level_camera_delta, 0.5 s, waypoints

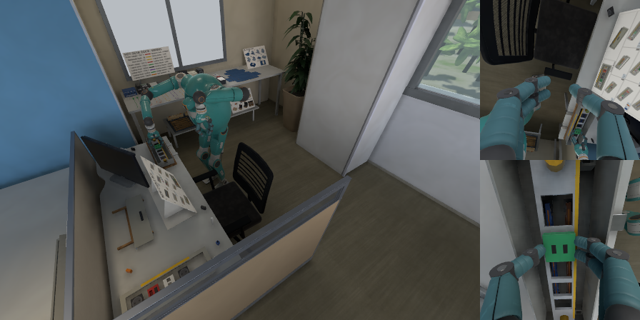R -730 1014 1358, -1 100 1, 85 0 53, 42, tips 0 -30 145, 12 28 146, -12 28 146. L -236 699 1055, 0 100 -1, -75 0 -66, 28, tips 0 23 145, 12 -23 147, -12 -23 147. Base. Camera 1815, -2 66 75, 100 3 0

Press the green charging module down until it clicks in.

R500496500500500500485t500529490i500478493m500477494 L500498500500500500501t500500500i500500500m500500500 B500500500
